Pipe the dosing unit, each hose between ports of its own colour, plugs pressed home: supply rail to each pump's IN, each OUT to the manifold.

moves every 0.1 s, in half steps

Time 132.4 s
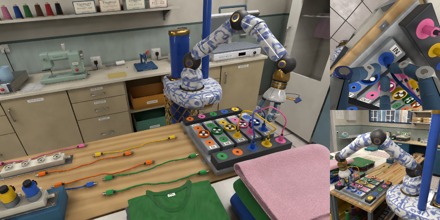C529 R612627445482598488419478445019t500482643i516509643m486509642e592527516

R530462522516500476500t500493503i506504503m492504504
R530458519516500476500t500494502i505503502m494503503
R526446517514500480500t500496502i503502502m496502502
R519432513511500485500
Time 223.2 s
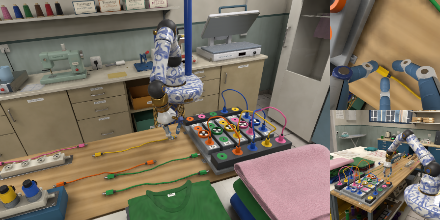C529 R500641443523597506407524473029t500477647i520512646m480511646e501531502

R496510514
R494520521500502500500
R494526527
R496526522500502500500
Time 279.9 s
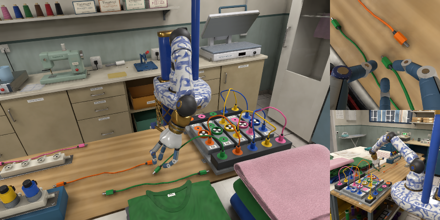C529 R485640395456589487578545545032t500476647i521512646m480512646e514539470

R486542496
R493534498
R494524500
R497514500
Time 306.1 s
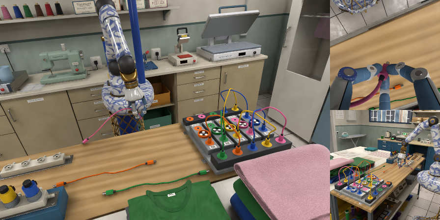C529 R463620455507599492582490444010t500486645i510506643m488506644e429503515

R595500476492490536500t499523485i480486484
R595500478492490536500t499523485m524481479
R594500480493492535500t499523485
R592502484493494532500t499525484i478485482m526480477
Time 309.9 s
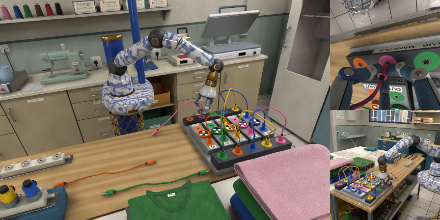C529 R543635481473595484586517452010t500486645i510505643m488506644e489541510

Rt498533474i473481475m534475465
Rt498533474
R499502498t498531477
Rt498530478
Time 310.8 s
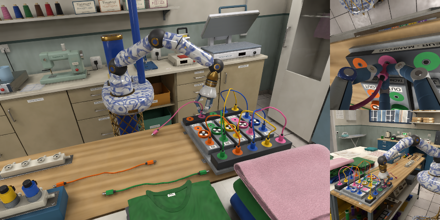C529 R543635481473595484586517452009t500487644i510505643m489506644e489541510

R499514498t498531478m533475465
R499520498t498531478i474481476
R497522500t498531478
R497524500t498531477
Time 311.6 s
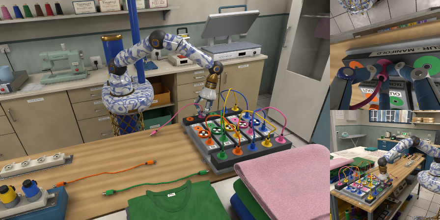C529 R543638481473595484586516452009t500486644i510505642m488505643e490543510

R497528497
R497528497501502502500
hold
R497528500501500502500
hold
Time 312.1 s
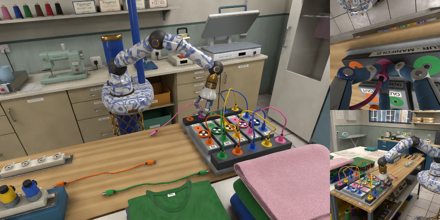C529 R543638481473595485586516452009t500486644i510505642m488505643e490543510

hold
R499524498
R499520498
R499512498
R497504500
R497500500
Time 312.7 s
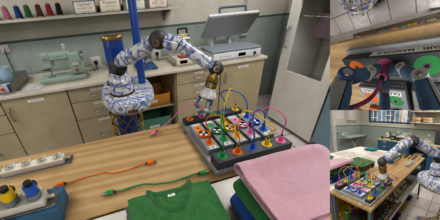C529 R543638481473595485586517452009t500486644i510505643m489506643e490543510

R499498498
R499496498
Rt500526484i471484475m531482474
Rt500524485i473484476m529483476
Rt500527482i469483472m532481471
Rt500523486i474485478m527484478
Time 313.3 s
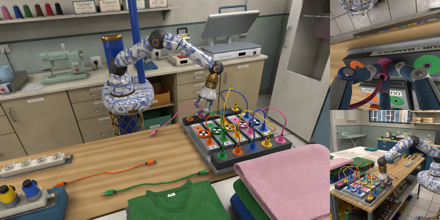C529 R543637481473595485586517452009t500486644i510505643m489506644e489542510

Rt500508496i490494494m510494494
Rt500499500i501500500m500500501
Rt500499500i501501500m499500500
Rt500499500i501501500m499501500
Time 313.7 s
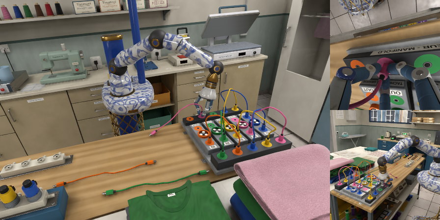C529 R543637481473595485586517452014t500484645i512506644m487507645e489542510

Rt500499499i501501499m499501499
Rt500494500i506503500m494503500
Rt500492501i509505502m492504501
Rm493504502
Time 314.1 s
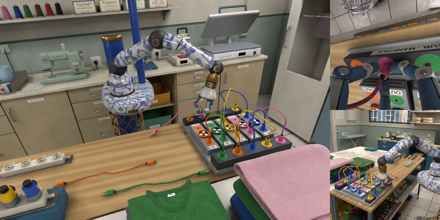C529 R543637481473595485586517452025t500478645i517509644m483510645e489542510

Rt500496501i505503502
Rt500498501i502502501m498502501
R503492503i502502501m498501501
R505482503i503502501
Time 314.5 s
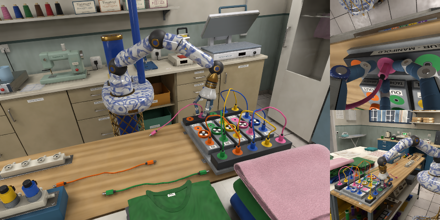C529 R543637481473595485586517452034t500474646i521512646m478513646e489542510

R512466508502500496500i502501501
R520454511505500493500
R529446518510500484500
R537444521515500471500i499500500
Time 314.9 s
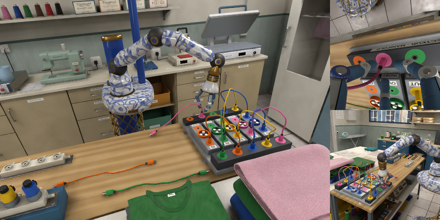C529 R547628484478597488587514452036t500474646i523513647m478513647e487538510

R535440522518500466500
R533432519518500469500
R522420513511502480500
R512406505506500489500
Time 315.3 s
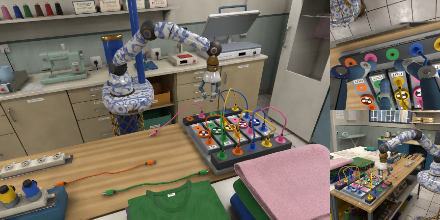C529 R554614488499600499588501453036t500474646i522513647m478513647e480530509

R505400503
R500406500
R500426500
R500452500
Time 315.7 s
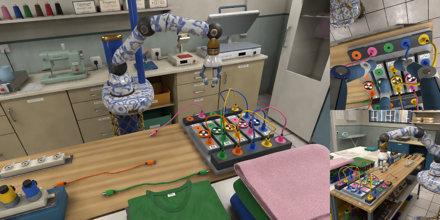C529 R555595488500600500588500453036t500474646i522513647m478513647e477526511

R500478500
R500494500
hold
hold
hold
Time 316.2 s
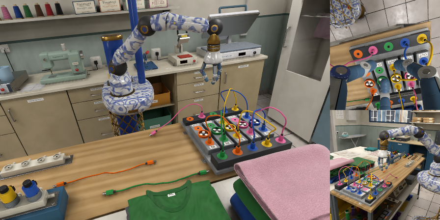C529 R555592488500600500588500453036t500474646i522513647m478513647e477526511

B500503500
B501507500
B501512500
B501517500
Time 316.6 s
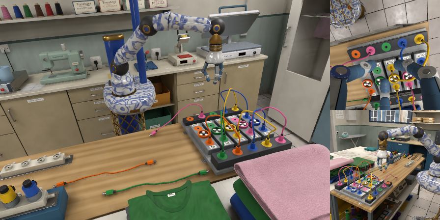C529 R558592489500600500588500453036t500474646i522513647m478513647e479526512

B502523500
B502527500
B503531500
B503535500
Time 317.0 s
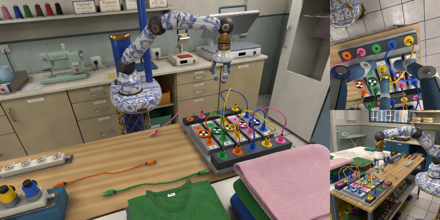C529 R569592491500600500588500453036t500474646i522513647m478513647e490526514

B503540500
B503543499
B504545499
B504548500
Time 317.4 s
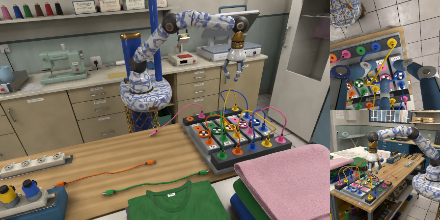C529 R585592494500600500588500453036t500474646i522513647m478513647e507526517

B504550500
B504552500
B504553500
B504553500
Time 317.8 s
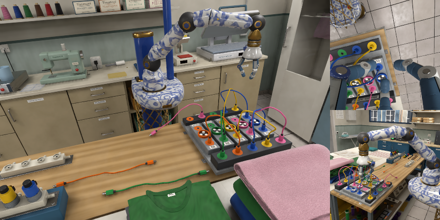C529 R609592499500600500588500453036t500474646i522513647m478513647e528526521

B505553499
B505552499
B504551500
B504550500
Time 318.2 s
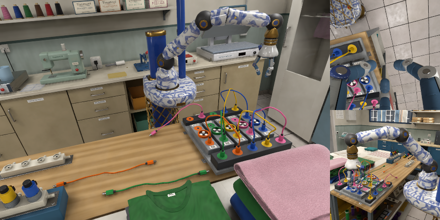C529 R630592503500600500588500453036t500474646i522513647m478513647e550526525

B504548500
B504545500
B503542500
B503539500
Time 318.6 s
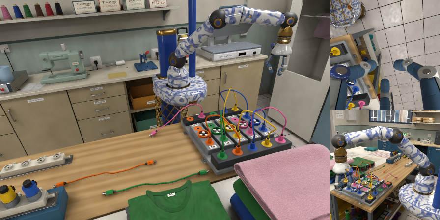C529 R646592506500600500588500453036t500474646i522513647m478513647e569526529

B503535500
B502530500
B502526499
B502521500
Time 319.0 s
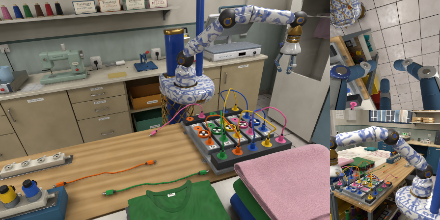C529 R660592508500600500588500453036t500474646i522513647m478513647e581526531

B502517500
B501511500
B500506500
hold
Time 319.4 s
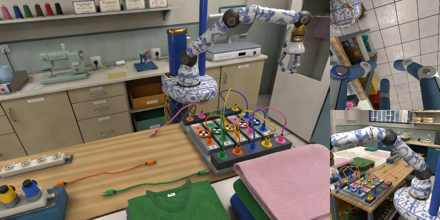C529 R664592509500600500588500453036t500474646i522513647m478513647e587526532

hold
hold
hold
R483500496500508500500t500502500i497498499m503498499
R465500490498518501500t500507497i491494496m509495496
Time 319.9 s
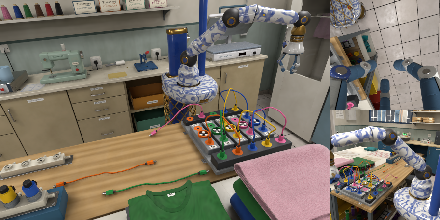C529 R663592509500600500587500451035t500475646i522513647m478513647e586525533

R436498481498534504500t500502499i497498499m503498499
R414498474497546505500t500499501i502501501m498501501
R400498470497552505500
R394498470497554505500
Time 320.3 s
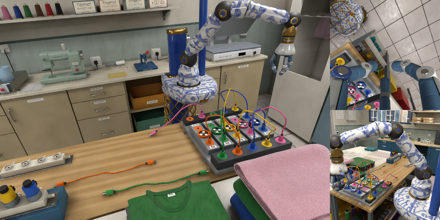C529 R647592504497600498569501428030t500476646i520511646m480511646e575515535

R393498468495556507500
R393498468495556507500
R394498470494556505500
R394498470494556505500
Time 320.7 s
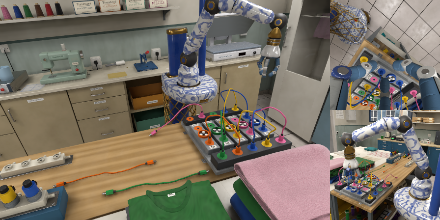C529 R625592498493600497535499406032t500476647i521512646m479512646e562507539

R393498471492556507500
R394500470492556507500
R393500468491556505500
R393498468491556505500
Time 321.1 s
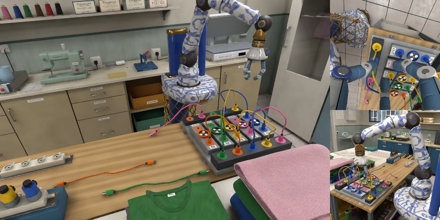C529 R603592491489599495495495400032t500476647i521512646m479512646e552503545

R394498470491556505500
R394500470490554504500
R394500470488554505500
R394498470488554505500
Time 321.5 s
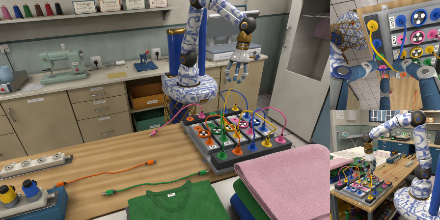C529 R580592485484599493457487411032t500476647i521512646m479512646e544500549

R396498469488554505500
R396500469487556503500
R397504470487554503500
R396508471486554502500
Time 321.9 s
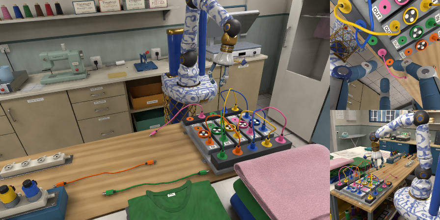C529 R558593478480598492426480436032t500476647i521512646m479512646e540500551

R397518470484554503500
R401528472484554503500
R403534473484554503500
R401536472483554502500
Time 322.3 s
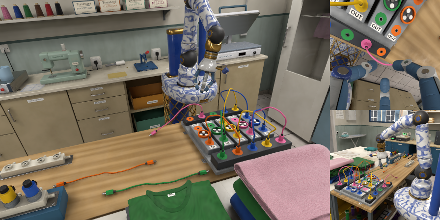C529 R537598472476597491408474472032t500476647i521512646m479512646e538500549

R401538472481554503500
R403540470481554503500
R404540472480552501500
R403540470479552500500
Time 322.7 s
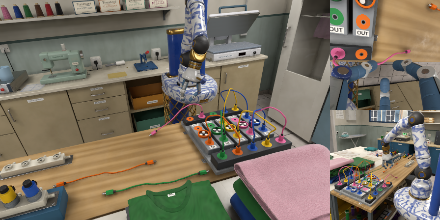C529 R516606466471595489405472513032t500476647i521512646m479512646e538502541

R406538471479552500500
R413538473480550501500
R422538477482546500500
R435538480483540502500
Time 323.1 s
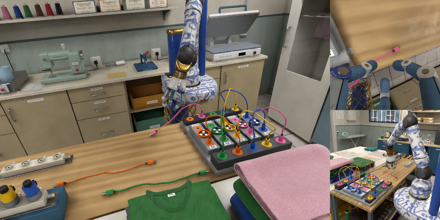C529 R498614461467594488416477550032t500476647i521512646m479512646e538506530

R453528485487528501500
R471518491490518501500
R486508496
R496504498498502501500
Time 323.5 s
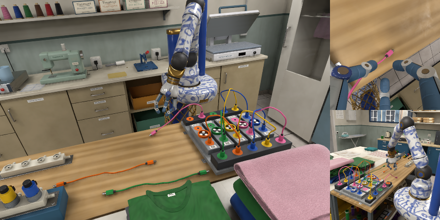C529 R490618459465593486425481564032t500476647i521512646m479512646e538508524

hold
R502500499500500500500
R500500500
R496510501498502504500
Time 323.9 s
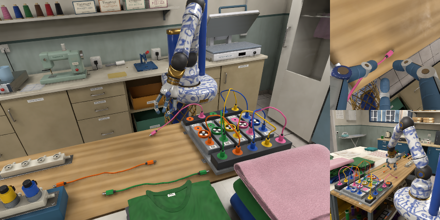C529 R490619459465593486425481564032t500476647i521512646m479512646e538508524

R489524502498502507500
R479546503496506514500
R467564505493508519500
R461576504493508522500
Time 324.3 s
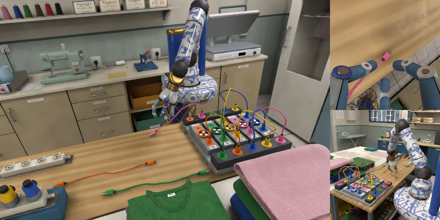C529 R486628459457589486430477567032t500476647i521512646m479512646e543514516

R461576504493508522500
R466568503493508519500
R474556501493504514500
R483544502
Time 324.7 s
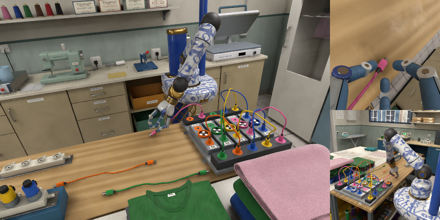C529 R478642460445582484436471572032t500476647i521512646m479512646e554528503

R487534501
R493522498
R497514497
R500506500
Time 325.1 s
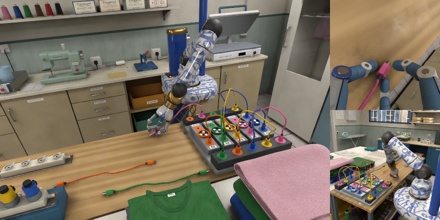C529 R477647459445582484436471572032t500476647i521512646m479512646e555533499

hold
hold
hold
R498502501
R498504501500502500500t500503500i498499500m502499500
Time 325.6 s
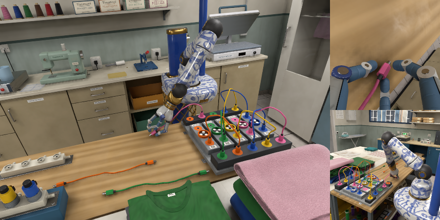C529 R477648459445582484436471572032t500476647i521512646m479512646e555534499

R498504501t500504498i495497498m505497498
R500504500502502499500t500516493i481489490m519489490
R501504502t500501500i499500500m501500500
R501504502t500508497i490494495m510494495
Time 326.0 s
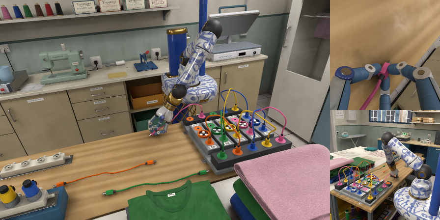C529 R477649460445582485437471572014t500484644i512507643m487507643e554534498

R503504500t500514493i484491490m517490490
R503502500t500509496i490494494m511494494
Rt500505498i493496497m506497497
Rt500504498m505497497
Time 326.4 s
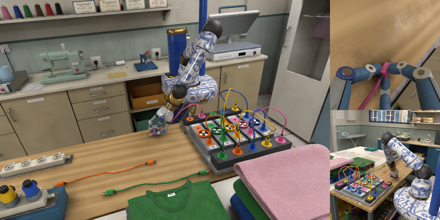C529 R477649460445582485437471572013t500485644i512507643m488507643e555535498

Rt500508496i489494494m509494495
Rt500518489i477487483m522487484
Rt500528480i467481469m532481470
hold
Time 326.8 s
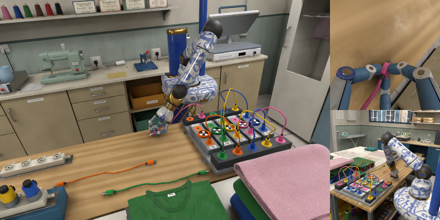C529 R477649460444582485437471572011t500486643i512507643m490507643e555534498

Rt500526482
Ri467481469
Rt500525483
hold
R501500502
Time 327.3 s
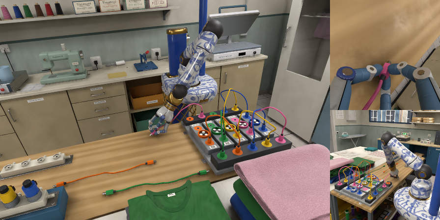C529 R477648460444582485438471573010t500487643i512507643m490507642e555535498

R501488502
R500476500
R500462500
R500454500
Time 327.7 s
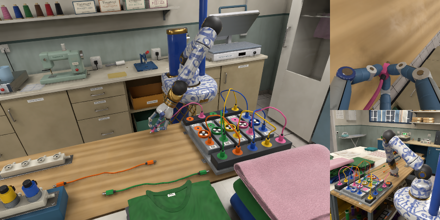C529 R477643460445582485437471572009t500487643i511507642m490507642e554531501

R500460500
R500474500
R500488500
hold
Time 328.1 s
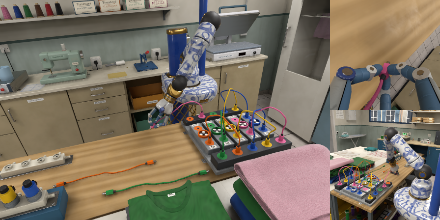C529 R477638460445582485437471572009t500487643i511507642m490507642e553526505

hold
hold
R503492497505498493500
R509486495507496483500e432460522
R516474491512494468500e387442540
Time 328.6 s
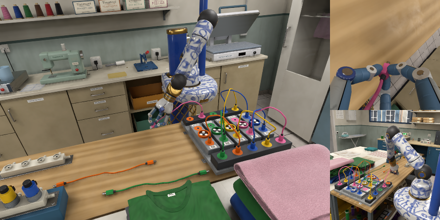C529 R478637459449585486435472571009t500487643i511507642m490507642e548522507

R521462487516490457500
R527454485518486450500
R532454482516482449500
R548462479516474457500
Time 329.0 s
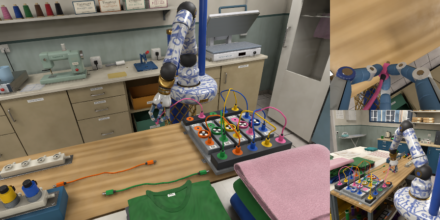C529 R484629457478597494423487562009t500487643i511507642m490507642e524514516

R561470479513466470500
R577482478508458482500
R584488478505452490500
R588492479505450493500
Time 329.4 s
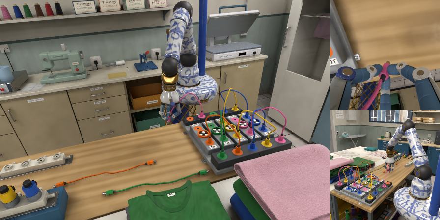C529 R499624453494600498407495536009t500487643i511507642m490507642e522513517

R588492479505452496500
R587492478505452496500
R587490478503450495500
R587490478503450495500
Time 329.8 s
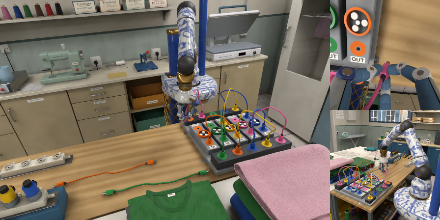C529 R518622448497600499400497501009t500487643i511507642m490507642e526514516

R586490481502450496500
R585494485502450496500
R583494492502448496500
R582496500500446497500e510504496
